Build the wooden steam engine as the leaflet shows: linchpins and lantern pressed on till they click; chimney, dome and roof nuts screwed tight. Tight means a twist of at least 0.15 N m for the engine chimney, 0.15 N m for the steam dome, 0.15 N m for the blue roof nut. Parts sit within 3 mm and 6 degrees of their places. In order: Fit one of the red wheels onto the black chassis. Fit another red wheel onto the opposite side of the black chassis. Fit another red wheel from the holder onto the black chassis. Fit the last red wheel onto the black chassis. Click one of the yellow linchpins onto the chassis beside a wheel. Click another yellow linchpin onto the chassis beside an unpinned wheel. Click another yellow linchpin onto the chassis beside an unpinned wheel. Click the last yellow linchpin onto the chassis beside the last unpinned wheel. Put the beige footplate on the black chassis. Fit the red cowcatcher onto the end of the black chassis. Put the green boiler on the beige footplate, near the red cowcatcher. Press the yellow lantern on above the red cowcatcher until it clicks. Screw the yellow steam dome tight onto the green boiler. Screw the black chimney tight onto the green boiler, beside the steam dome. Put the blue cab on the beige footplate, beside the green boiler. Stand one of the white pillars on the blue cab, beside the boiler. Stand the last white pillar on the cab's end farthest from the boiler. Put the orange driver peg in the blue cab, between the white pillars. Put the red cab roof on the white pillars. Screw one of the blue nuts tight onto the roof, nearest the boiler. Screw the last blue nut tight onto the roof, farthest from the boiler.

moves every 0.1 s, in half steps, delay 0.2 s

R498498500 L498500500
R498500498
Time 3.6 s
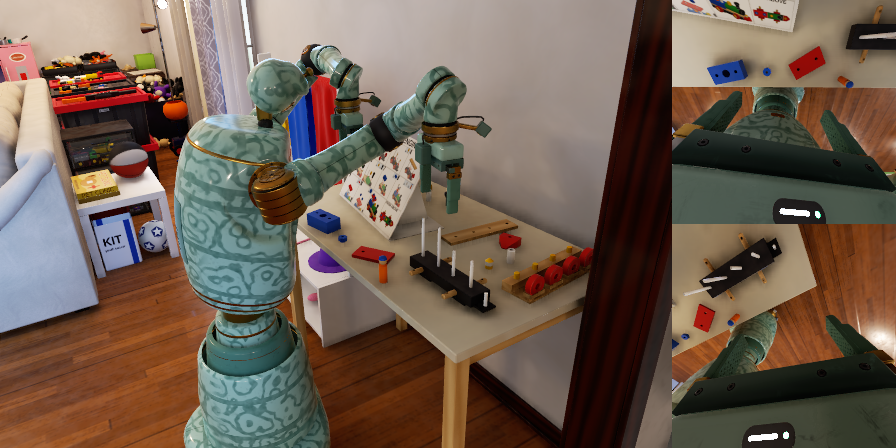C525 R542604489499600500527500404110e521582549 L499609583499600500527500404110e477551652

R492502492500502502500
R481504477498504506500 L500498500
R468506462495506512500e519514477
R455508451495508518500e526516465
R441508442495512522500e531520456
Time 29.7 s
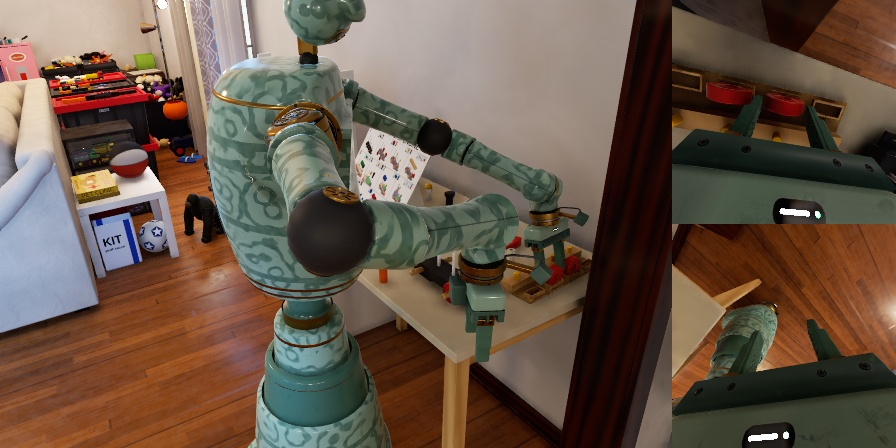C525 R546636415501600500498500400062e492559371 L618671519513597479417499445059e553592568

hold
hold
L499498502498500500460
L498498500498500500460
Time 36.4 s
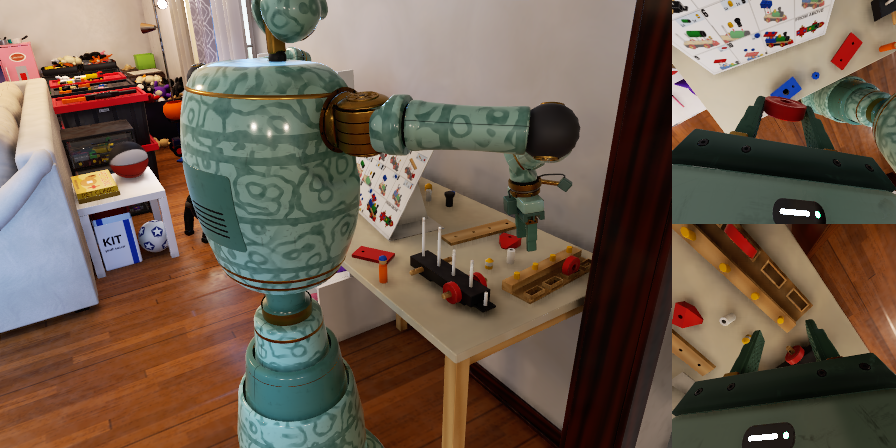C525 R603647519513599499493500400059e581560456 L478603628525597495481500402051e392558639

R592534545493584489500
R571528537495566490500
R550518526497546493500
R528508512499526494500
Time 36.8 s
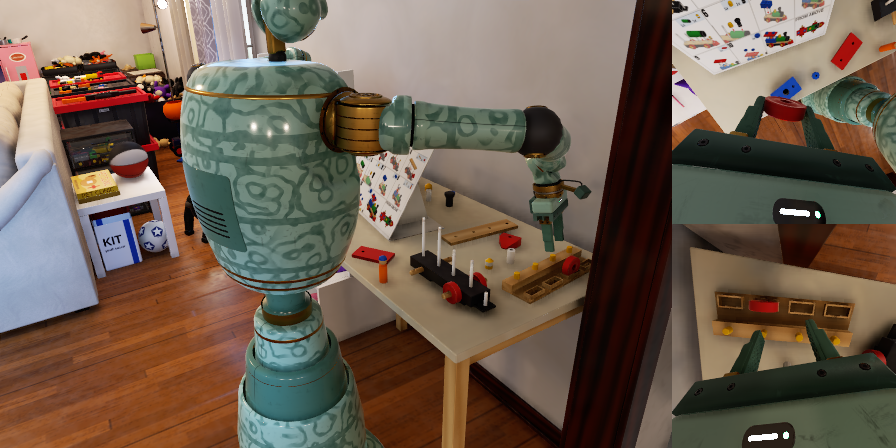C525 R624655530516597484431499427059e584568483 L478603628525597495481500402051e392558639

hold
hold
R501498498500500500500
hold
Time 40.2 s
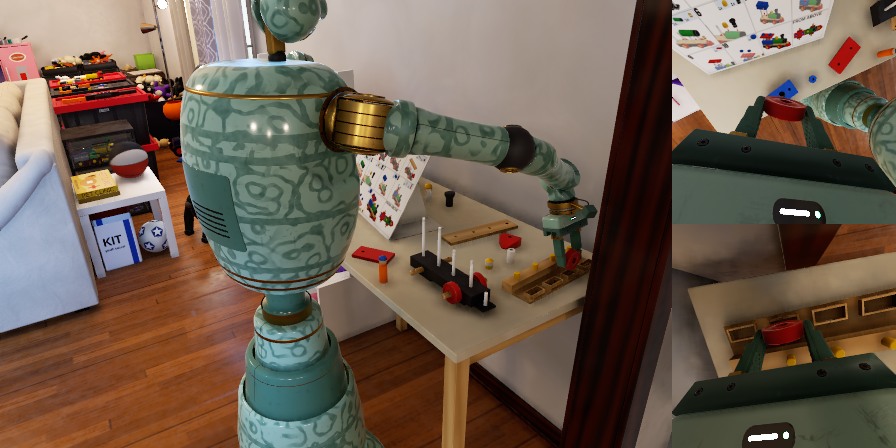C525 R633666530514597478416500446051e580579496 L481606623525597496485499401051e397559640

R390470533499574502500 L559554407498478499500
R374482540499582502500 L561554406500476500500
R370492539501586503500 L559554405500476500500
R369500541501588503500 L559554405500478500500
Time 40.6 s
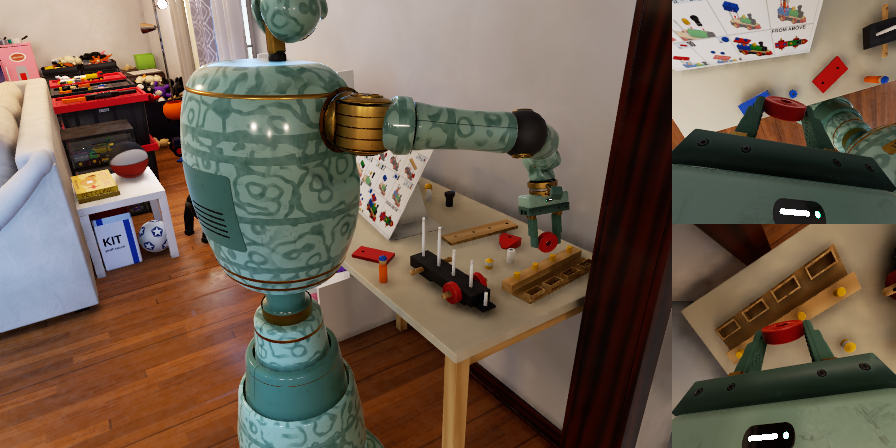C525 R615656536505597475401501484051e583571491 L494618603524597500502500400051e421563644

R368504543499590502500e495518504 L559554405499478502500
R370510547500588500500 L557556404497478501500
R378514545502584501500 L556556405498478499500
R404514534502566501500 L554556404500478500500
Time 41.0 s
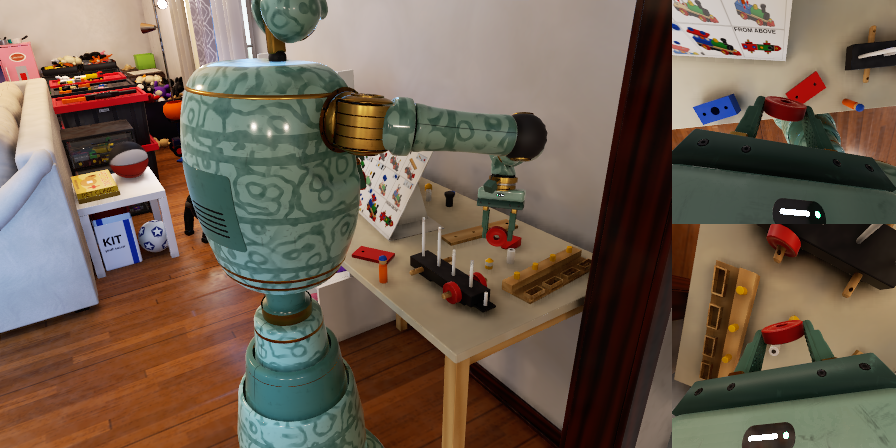C525 R587656545488597477413501549051e582573492 L507630582521598505520500402051e452569638

R431510523501546503500 L554556402500480500500
R464506513501526503500 L550556399499480497500
R488502504 L545558401499482497500e563552402
L538556401500484496500e550552399
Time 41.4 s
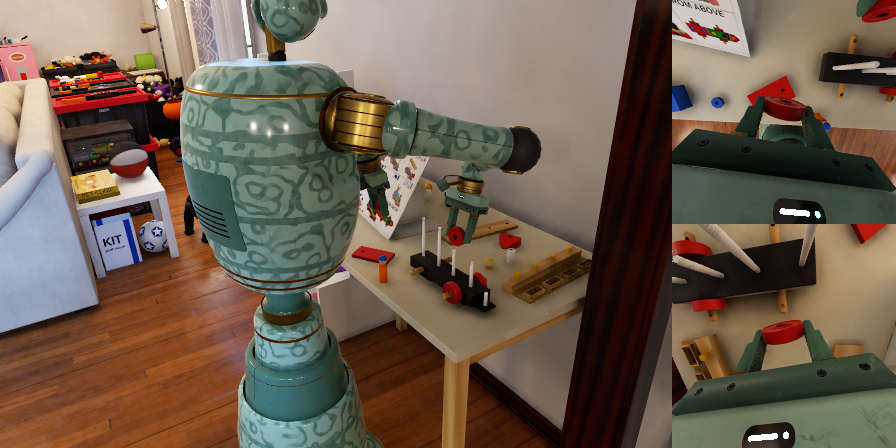C525 R566659552478597486447500585051e581580492 L519643561519598508536501407051e476577620

L530554401501486494500
R498498499 L519540420501492494500
L510526445500496496500
L504514474
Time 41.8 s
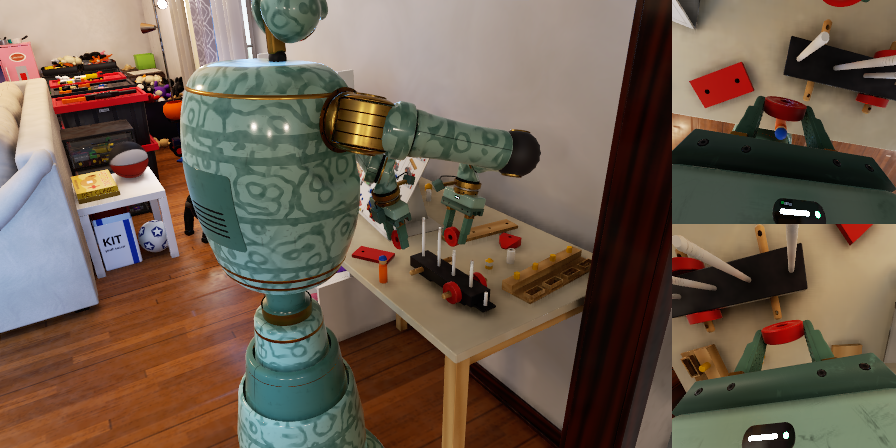C525 R565659553477597487450500587051e580581492 L528656538520597512547501412051e488588598

L500504493
hold
hold
hold
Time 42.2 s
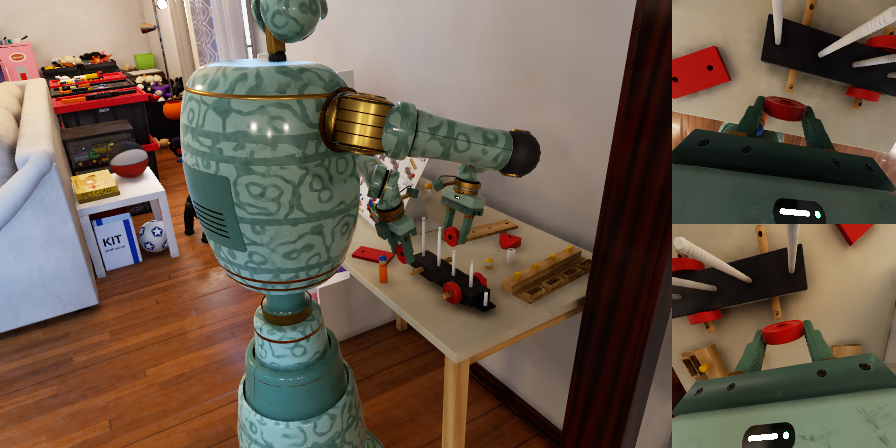C525 R565659553477597487450500587051e581581492 L529659531522597512549500413051e490591590

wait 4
L497500501
hold
hold
L500500500
hold
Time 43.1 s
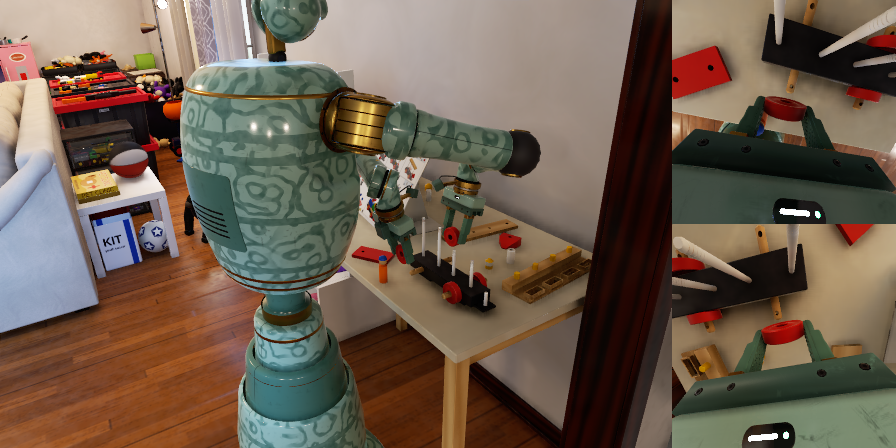C525 R565659553477597487450500587051e581581492 L529659531522597512549500413051e489591591

R500502500 L498504499
R502522497 L502526497501500498500
R505544491500502500500 L506548494501502498500e484542483
R506552490500504500500 L505554491501504498500e475556480
R505548491 L504548493e478544482
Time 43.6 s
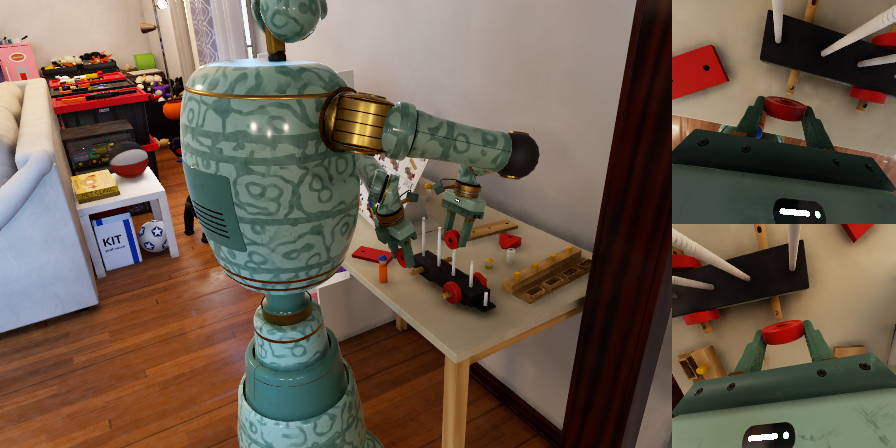C525 R565663552477596487450500587051e580582492 L529664531522597513549500413051e489592590

R501536494 L502536497e488524488
R499522497 L503524499
R498510499500502500500 L506512501
L509502505
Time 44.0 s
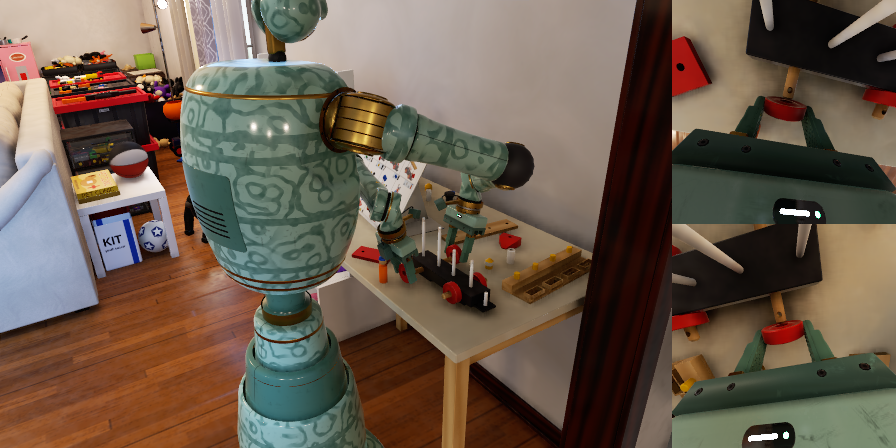C525 R566672551477596487452500588051e578588492 L530673530523596513548500412051e485601586

L509502505
hold
hold
R498502499 L519502512
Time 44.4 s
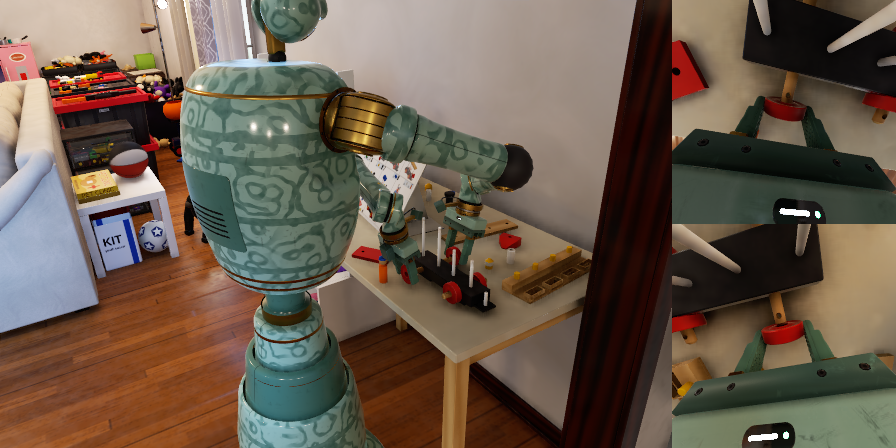C525 R566673551477596487452500588051e578588492 L532674530523597512547500412051e485602585

R497506498 L535502519
R495504497 L535502519
R493500496 L526502516
R493500496 L513502510
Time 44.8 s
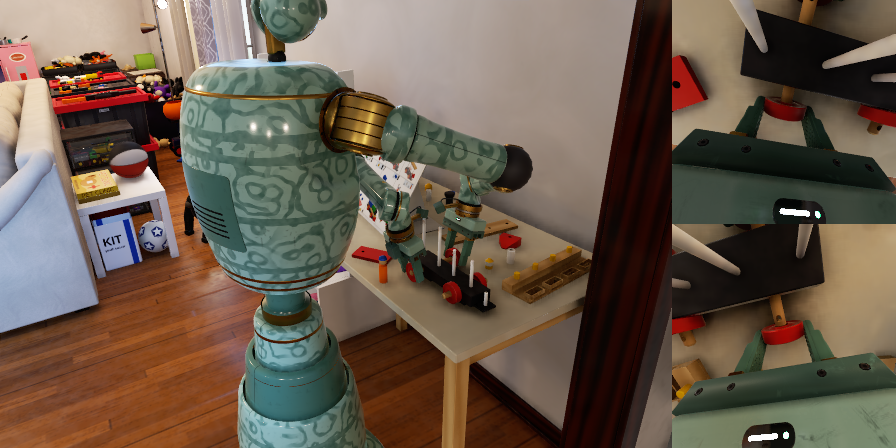C525 R565674550477596487452500588051e578589492 L536674532523597512548500412051e485601585

hold
L502502504
hold
R497500498
R481500488
R465500481
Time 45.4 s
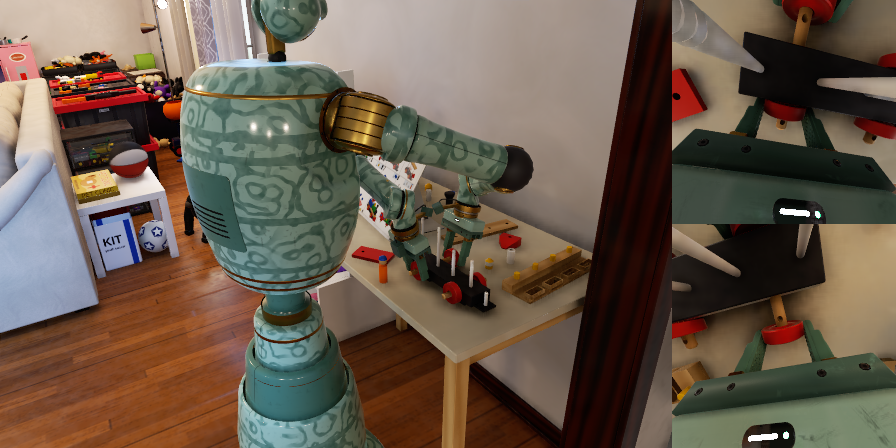C525 R564674550477596488453500588051e578589491 L539674534523597512547500412051e486601585

R467500482
R476500485
R488500493
R497500498500500500511 L501502503500500500511
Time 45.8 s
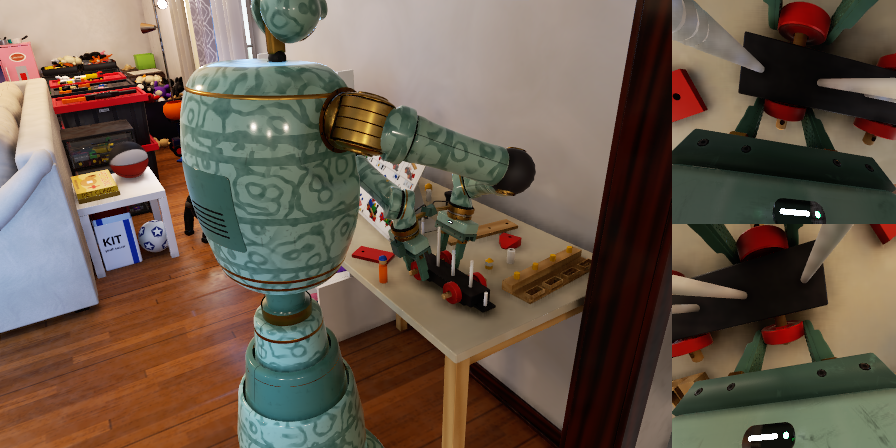C525 R559674547477597488452500588051e578589489 L539674534523597512548500412051e486601585

R498500499
hold
hold
hold
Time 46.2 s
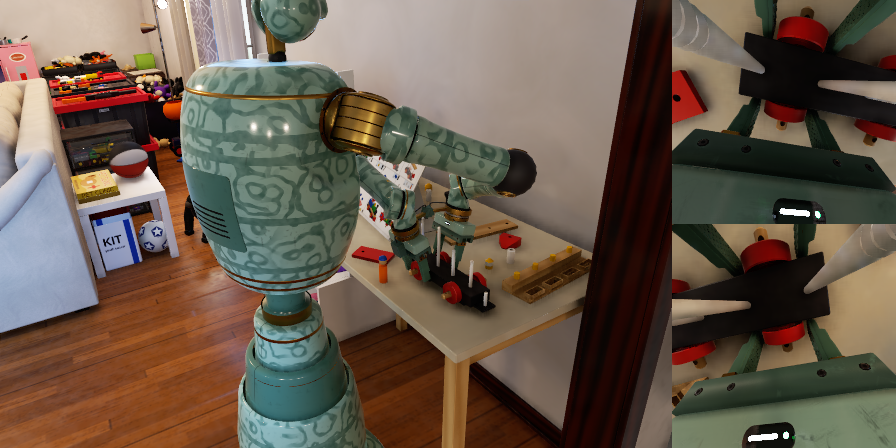C525 R557674546477597488453500588062e578590488 L539674534523597512547500412062e486601585

hold
hold
hold
R499500502
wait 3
R507468504 L490468494
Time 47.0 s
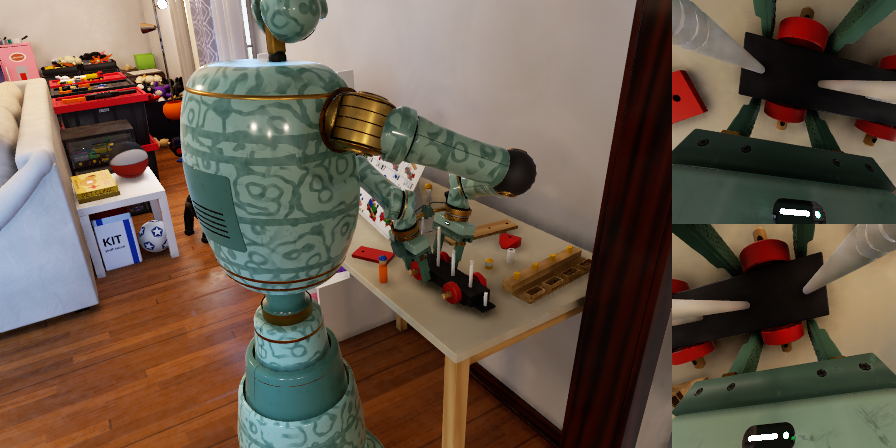C525 R557674546477596488452500588062e578590488 L539674534523597512547500412062e486601585

R515438507500498500500 L482434491
R524428503501494498500 L476420497
R532434494502486497470 L470420507499498502500e510456537
R548454476503470495500 L457430535497496505500
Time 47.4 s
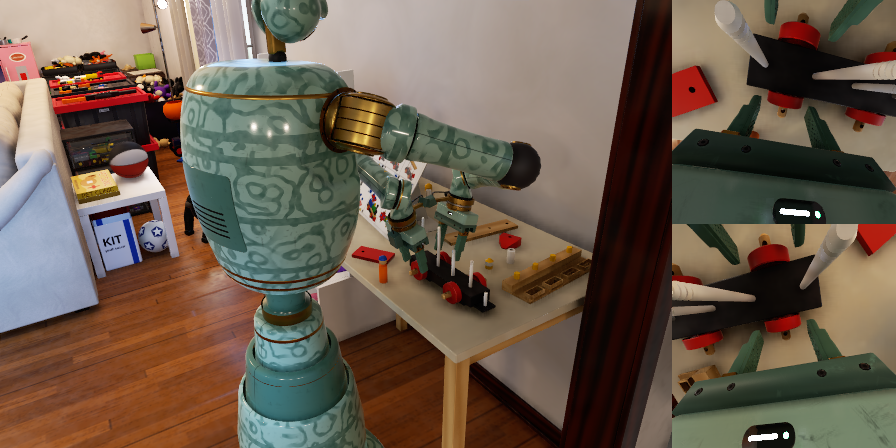C525 R560665547477597488451500587062e580586487 L536665533523596512547499412062e487598587

R564478457505452491500 L446446565496494510500
R583496438512434488500 L435460589495490511500
R596506425516422486500 L428468601495490511500
R599512420519416488500 L421474604495490511500
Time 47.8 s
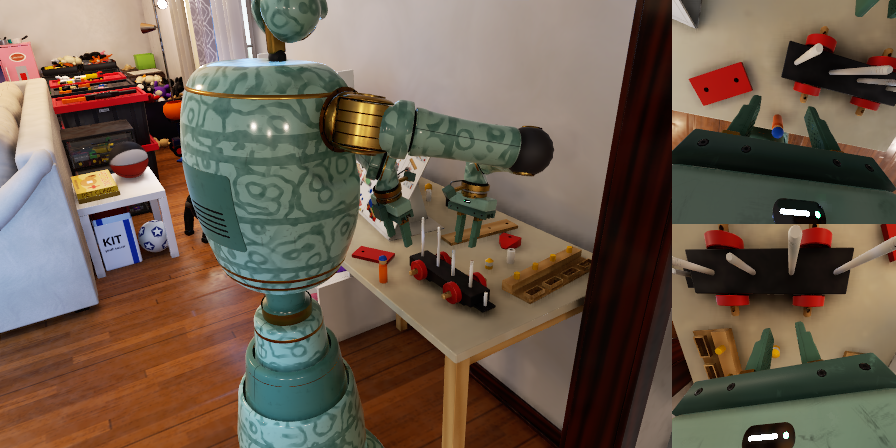C525 R572657540486598487428499570032e583577482 L526651543519598510550499414062e485589601

R591514425519420493500 L419478605496490510500
R572514441515436495500 L414482605496492510500e399480591
R547510461511456497500 L411484602495492509500e386484582
R524504480506478499500 L412484601496492507500e376480571
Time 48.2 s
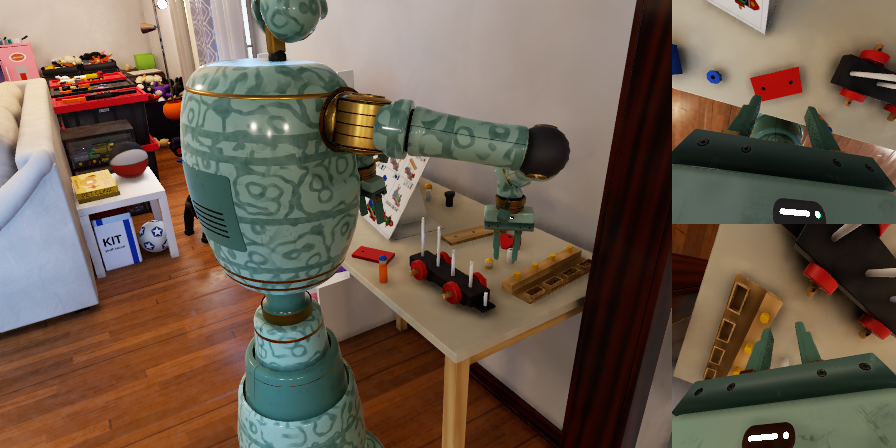C525 R593660524499600497401500517032e582572464 L510646566512599507556499417062e470583623

L410484600497492508500
L409486599497494508500
L409486599499494506500
L409486599497492505500
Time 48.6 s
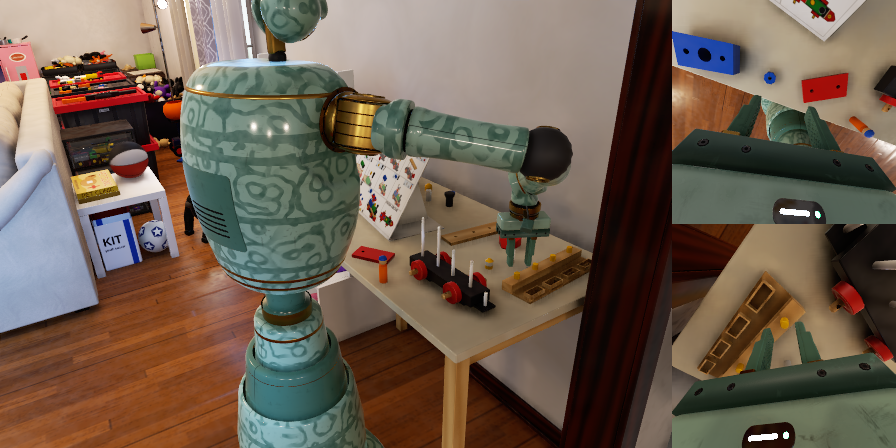C525 R598661520500600500400500502032e581571458 L490642588508600504561499421062e443579639

L410486597496492507500
R500500500 L407486598499492506500
L407486598499492506500
L409486594497494505500
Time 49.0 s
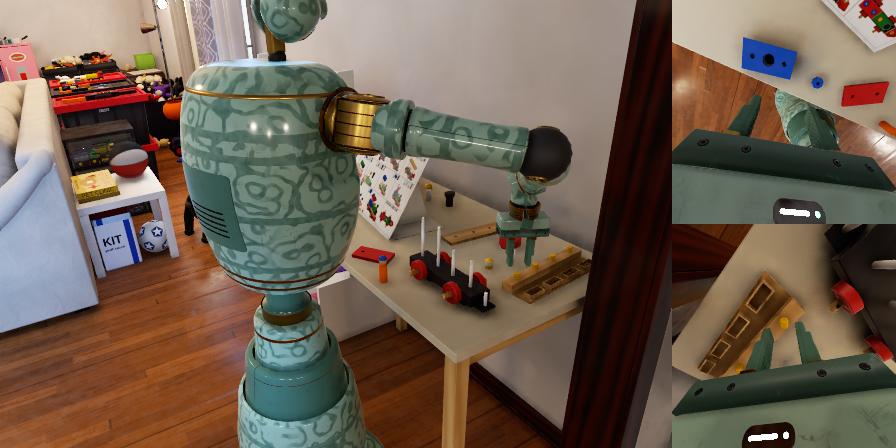C525 R598661520500600500400500502032e581571458 L471639610504600502565499424062e409572642

L413486592497494505500
L430488572498494503500
L451492549499496502500
L474496526
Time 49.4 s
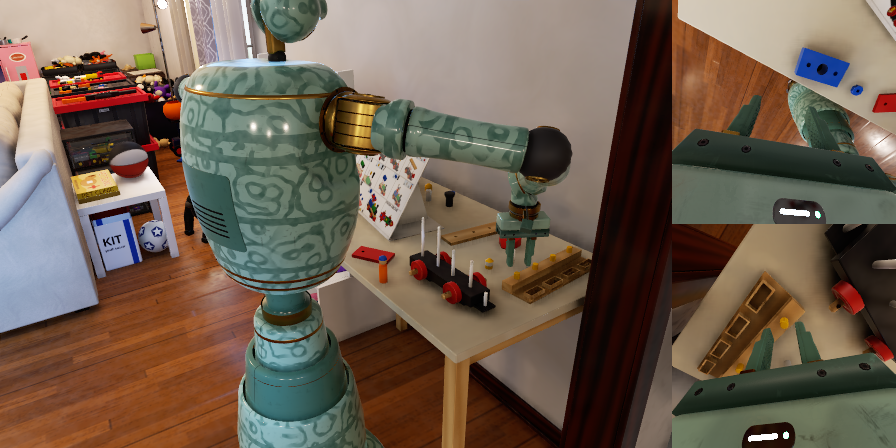C525 R598661520500600500400500502032e581571458 L452637631501600500569499427062e383564634

L492498509501498503500
hold
hold
R498514499
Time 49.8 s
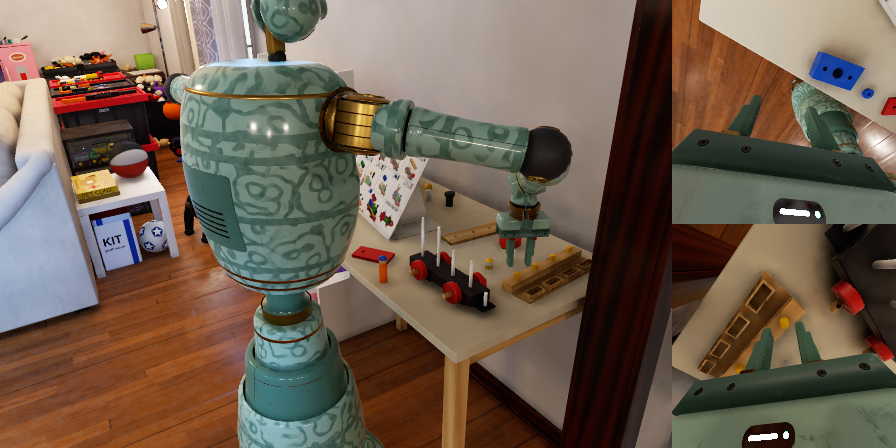C525 R598661520500600500400500502032e581571458 L447636635500600499570499428062e377562630

R499528497499498497500
R501530498
R500526500500500500500
R498524499
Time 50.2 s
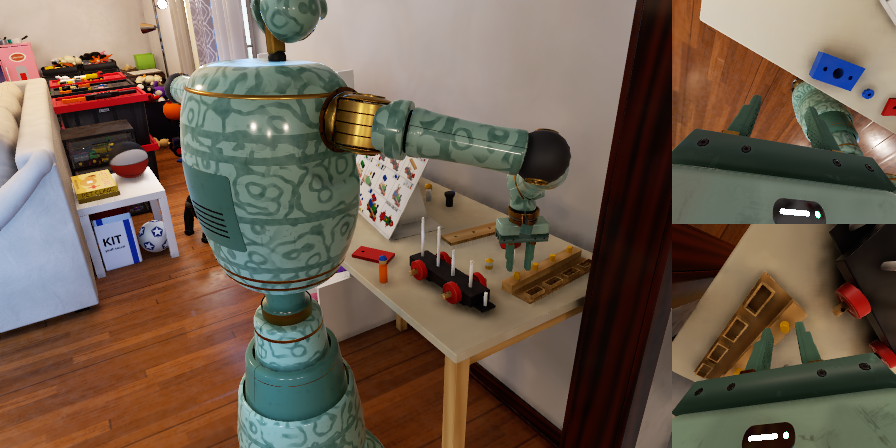C525 R598665520501600500400501502032e581573459 L447636635500600499570500428062e377563630

R498522499
R500512500
R500504500
hold
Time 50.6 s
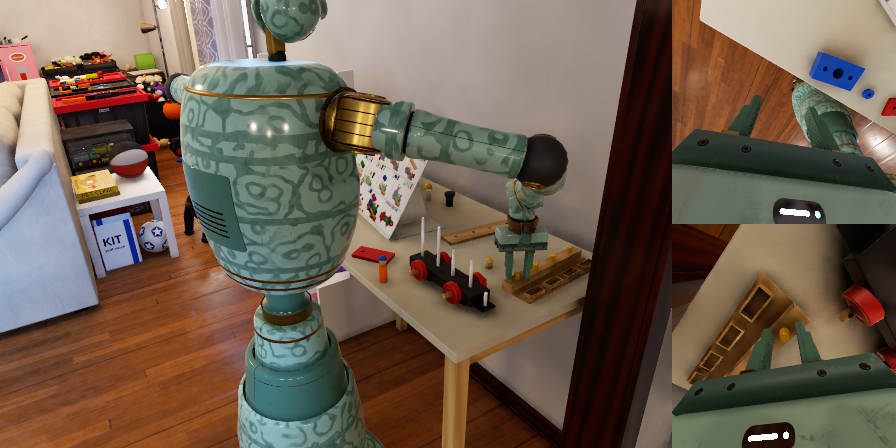C525 R598670520501600500400501502032e581575461 L447636635500600499570500428062e377563630

hold
R498498499500500500468
hold
R500500500
hold
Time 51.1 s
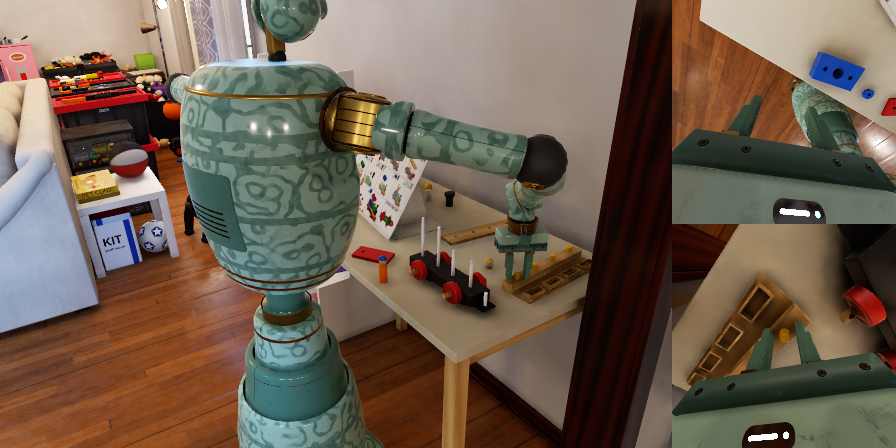C525 R598671520501600500400501502017e581576461 L447636635500600499570500428062e377563630

hold
hold
R500470500
R497440501500496500500
R489432507500480500500
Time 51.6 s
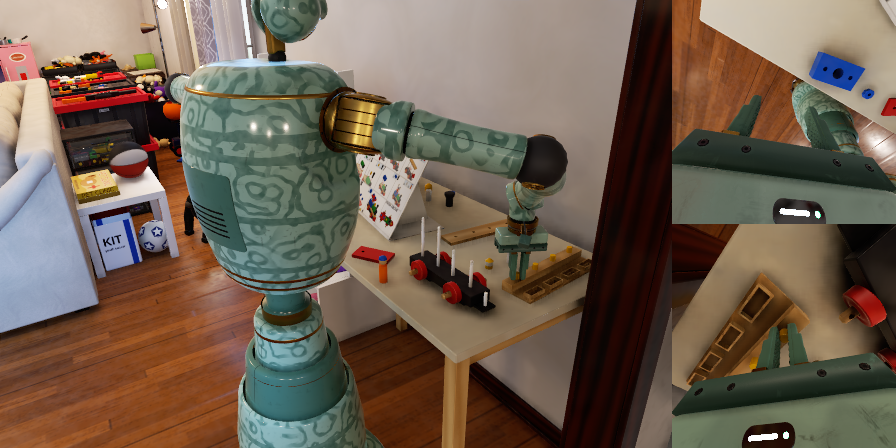C525 R598670520501600500400501502012e581576462 L447636635500600499570500428062e377563630

R475438518500460500500 L498500499
R462456531499438502500e508474514
R451474541499420502500
R446488542498410499500
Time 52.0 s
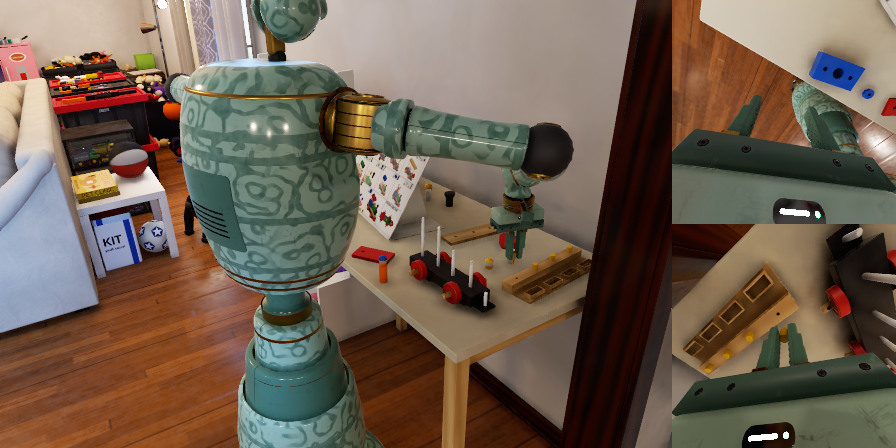C525 R594656523501600501402501480012e581570458 L447636635500600499570500428062e377563630

R443496542500408500500
R445502544499408502500
R445506544500408500500
R447506545500408500500
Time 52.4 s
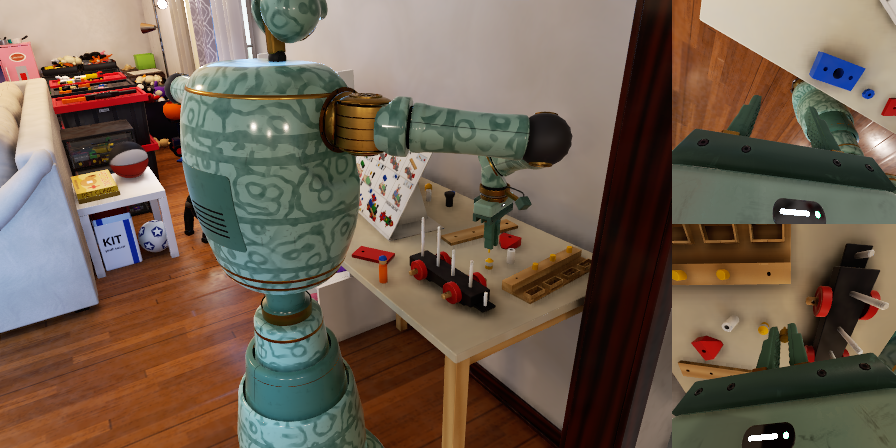C525 R582654532501600500437501422012e583567465 L447636635500600499570500428062e377563630

R447510545500408500500
R445514544500410500500e501494567
R449516541500414500500
R459514531500432500500
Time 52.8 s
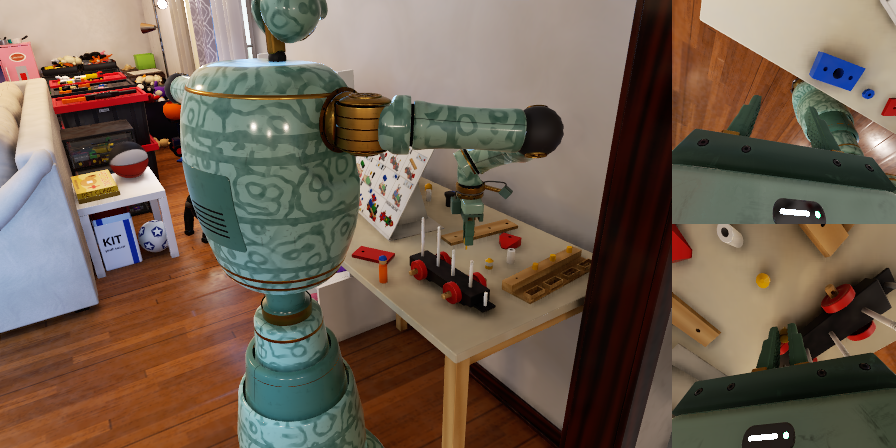C525 R570656542501600501504500400012e584567478 L447636635500600499570500428062e377563630

R471512520500454500500
R486504510500478500500
R496500502500494500500
hold
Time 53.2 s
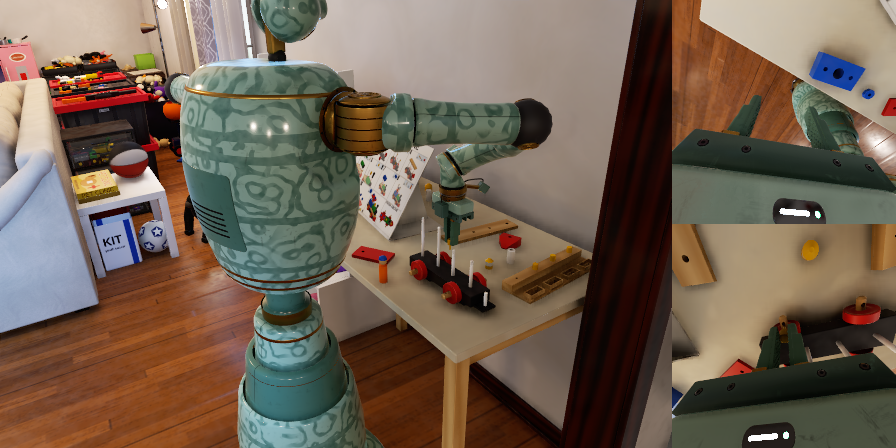C525 R562659549501600501548500412012e584566490 L447636635500600499570500428062e377562630

hold
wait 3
R498512499
R495524497
R495526497
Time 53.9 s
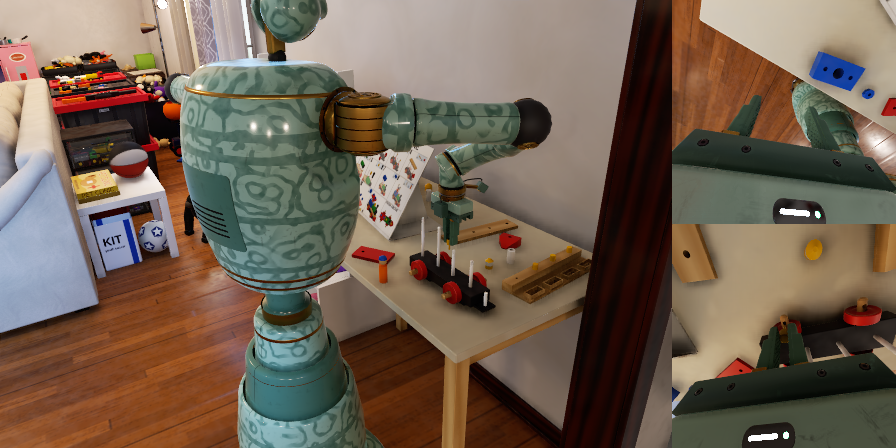C525 R562659549501600501548500412012e584566490 L447636635500600499570500428062e377562630

R497520498
R498516499
R500512500
R500508500
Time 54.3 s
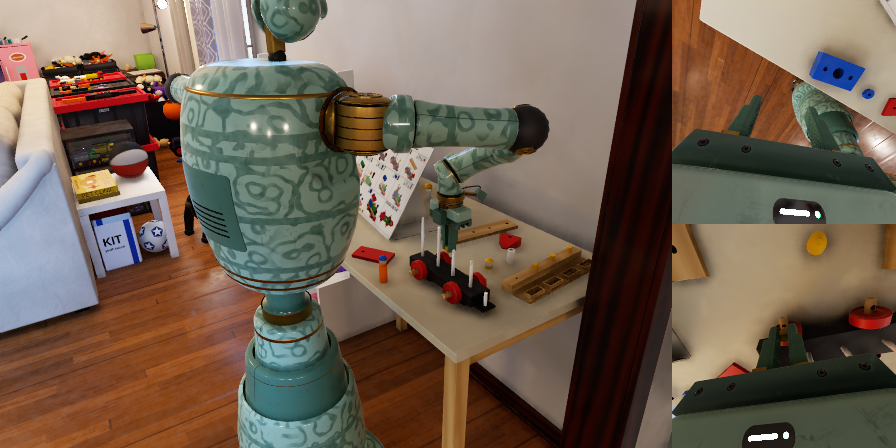C525 R561664548501600501548500412012e583569491 L447636635500600499570500428062e377562630

hold
hold
R500510500
R500520500
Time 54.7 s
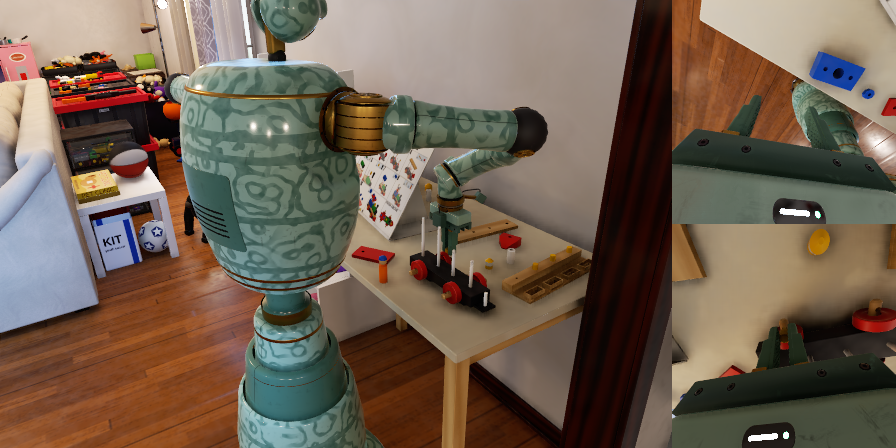C525 R561666548501600501548500412012e583571492 L447636635500600499570500428062e377562630

R500522500
R500518500
hold
hold
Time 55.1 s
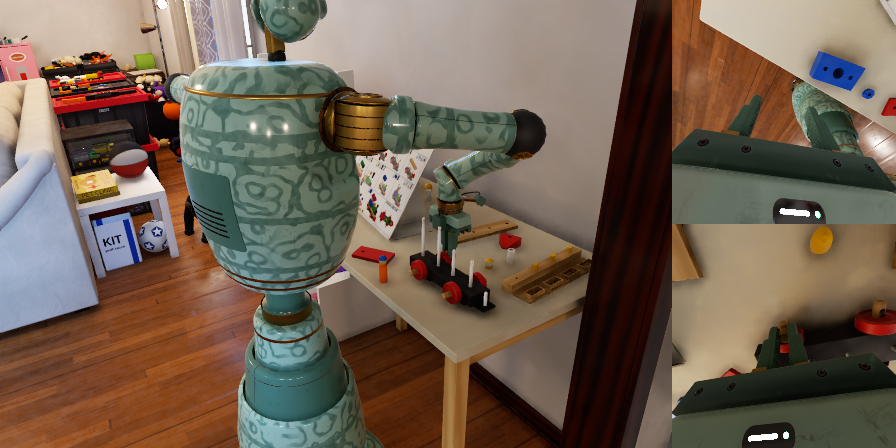C525 R561668548501600501548500412012e582572492 L447636635500600499570500428062e377562630

R501502498
R501498498
R500496500
hold
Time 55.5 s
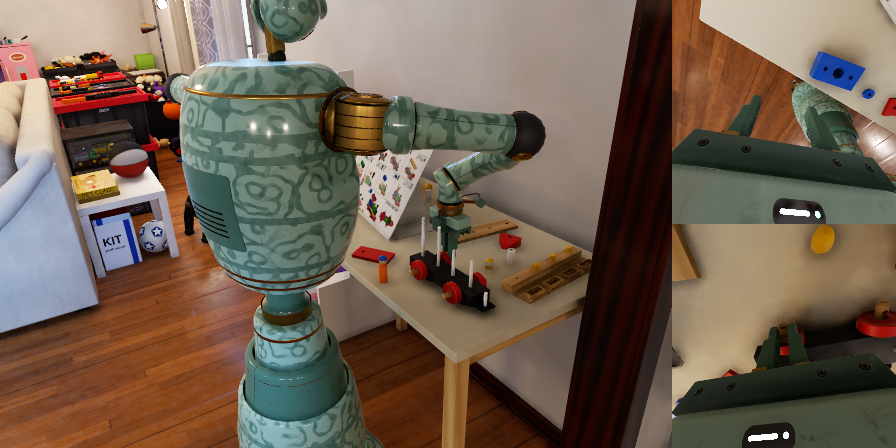C525 R561669548501600501548500412012e582573492 L447636635500600499570500428062e377562630

hold
hold
hold
R498500499499500502514
hold
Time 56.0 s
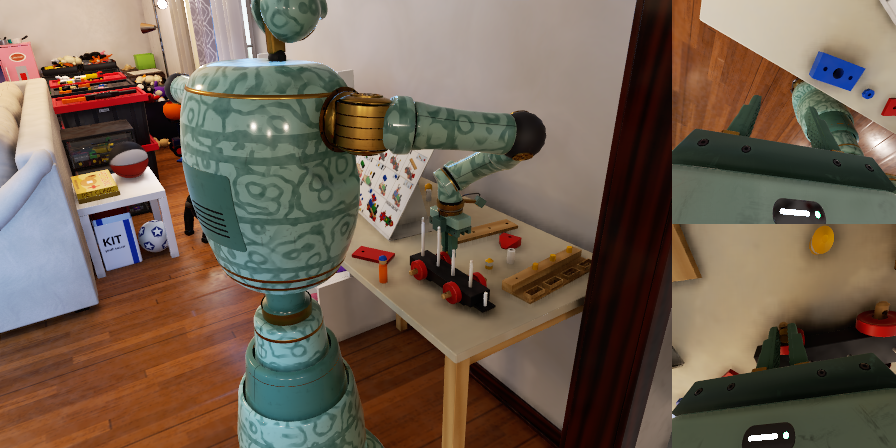C525 R561669548501600501548500412012e582572492 L447636635500600499570500428062e377562630

hold
R501500498
hold
hold
hold
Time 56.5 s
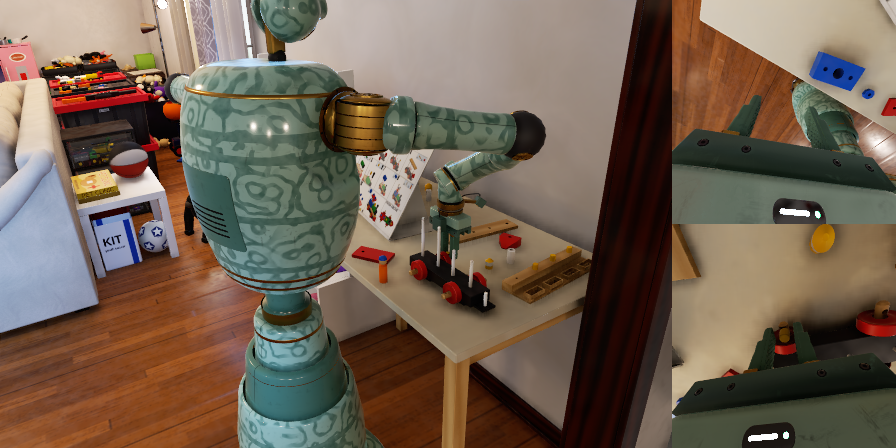C525 R561669548500600500548500412026e582572492 L447636635500600499570500428062e377562630

R500466500
R504434498500506500506
R519428493500532500500
R534438486500562500500
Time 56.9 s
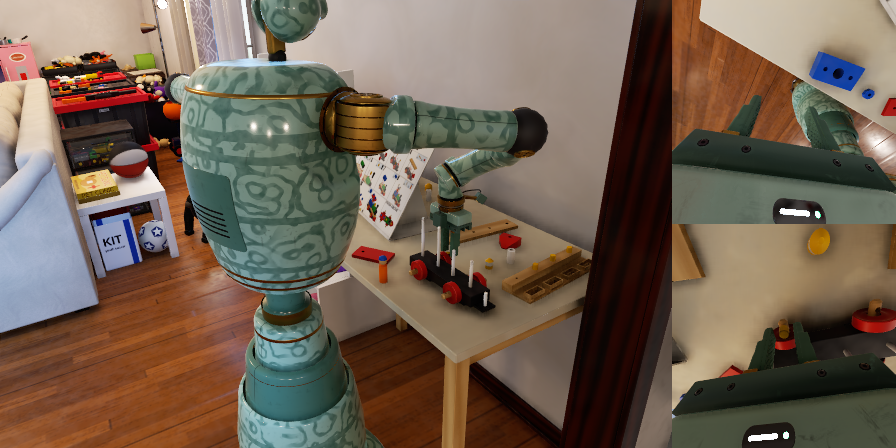C525 R562664548501600500548500412026e583571492 L447636635500600499570500428062e377562630

R545460483500582500500
R550484479500594500500
R553498479500598500500
R555502480500600500500
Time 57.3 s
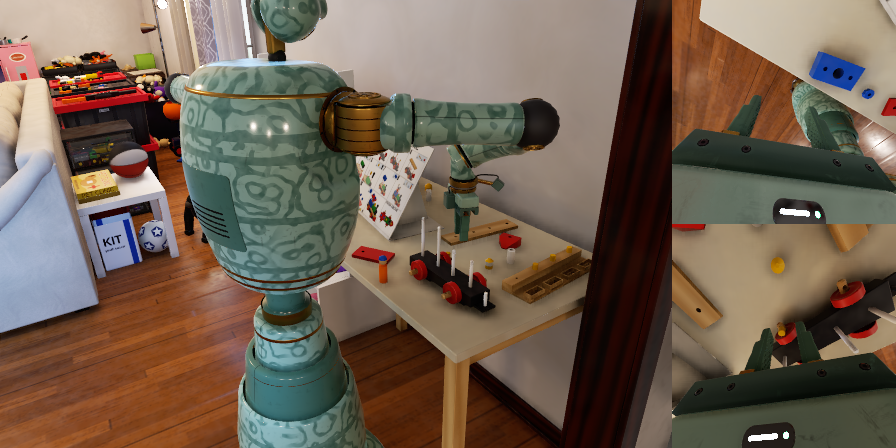C525 R570653545501600500499500400032e584565483 L447636635500600499570500428062e377562630

R554506481500600500500
R554508481500598500500
R555510480501598498500
R555510480501598498500
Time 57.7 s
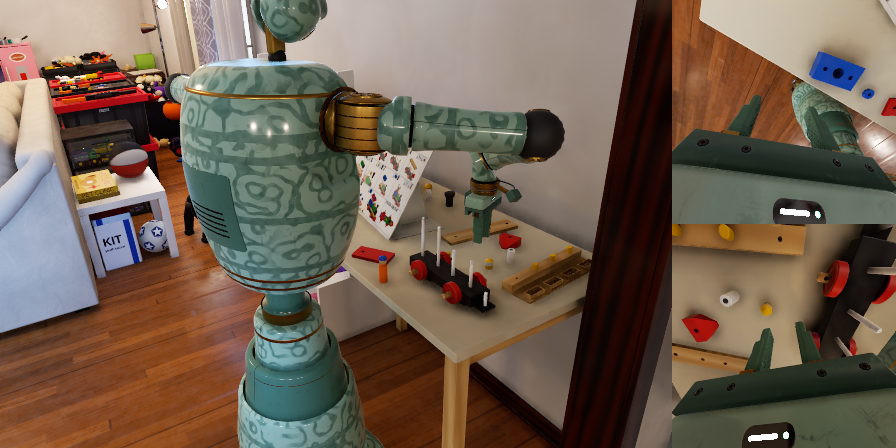C525 R582654541500600500430500429032e584568476 L447636635500600499570500428062e377562630

R555510480500598500500
R554512481500600500500
R554514481501598498500
R555512480501598498500
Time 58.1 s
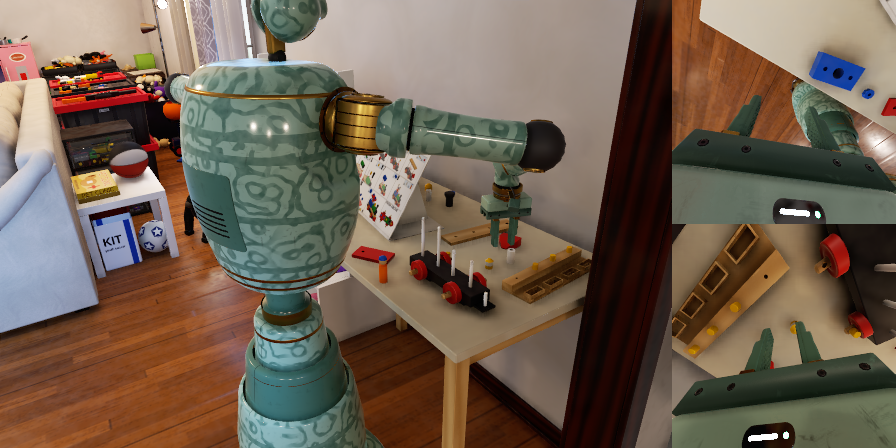C525 R594656536500600500400500498032e583572471 L447636635500600499570500428062e377562630

R555512480500598500500
R551514482500594500500e500508504
R540512485501574498500
R528506489499552497500
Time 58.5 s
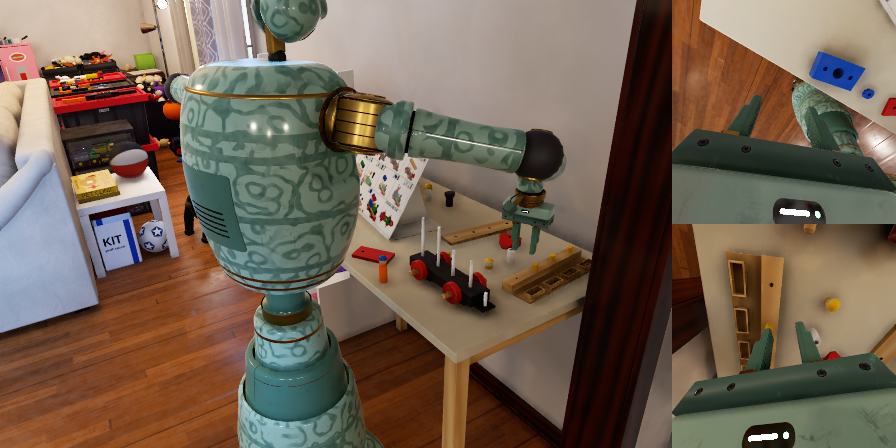C525 R606660532499600500426499567032e582575470 L447636635500600499570500428062e377562630

R513504494498526499500
hold
hold
hold
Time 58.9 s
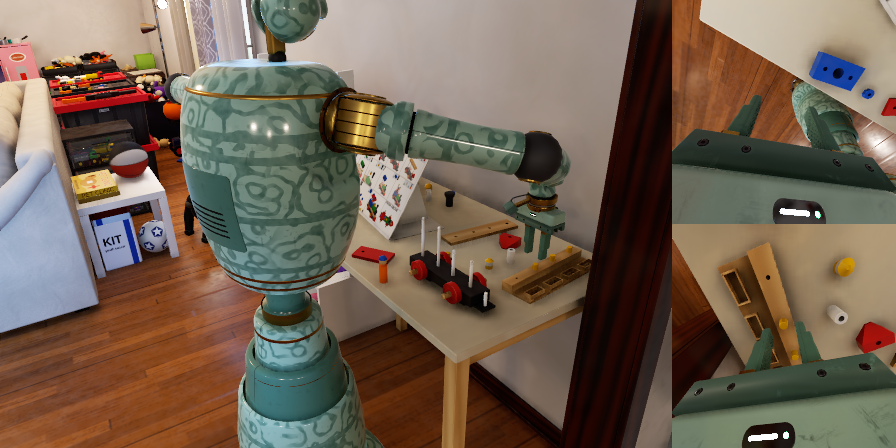C525 R611661530500600500452500588032e582576471 L447636635500600499570500428062e377563630

hold
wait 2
R501514498
R499528497
R498530499
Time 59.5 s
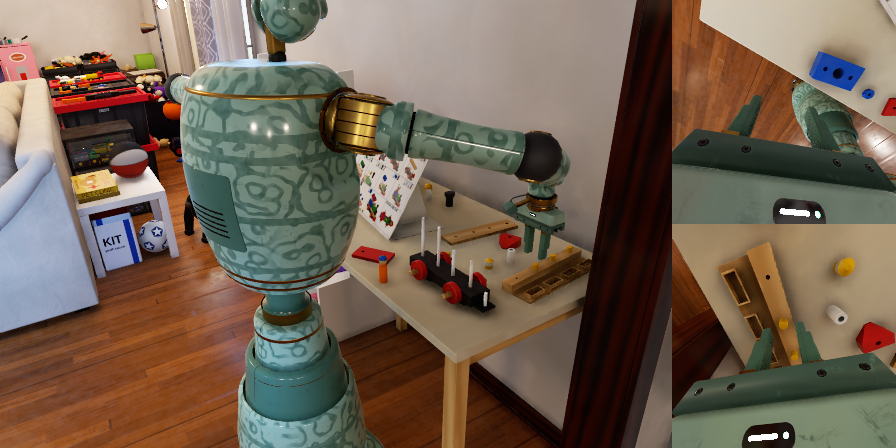C525 R611662530500600500451500587032e582576471 L447636635500600499570500428062e377563630

R501526498
R498526499
R498522499
R500512500
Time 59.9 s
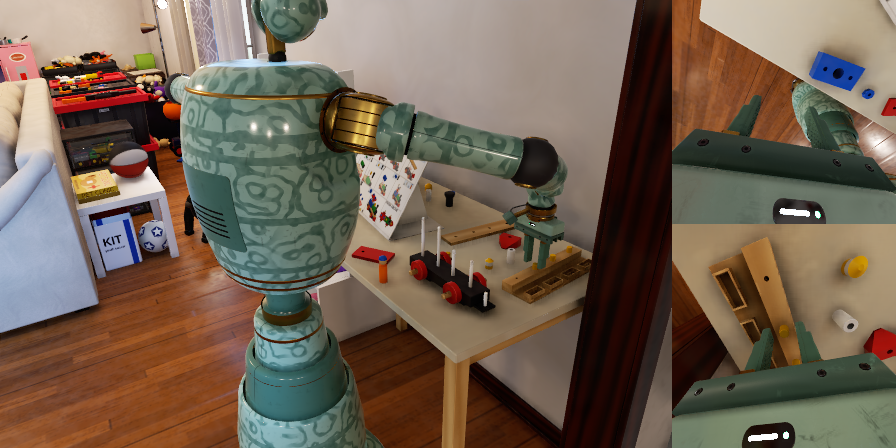C525 R611668530500600500451500587032e582580473 L447636635500600499570500428062e377563630

hold
hold
R498498499500500500468
hold
hold
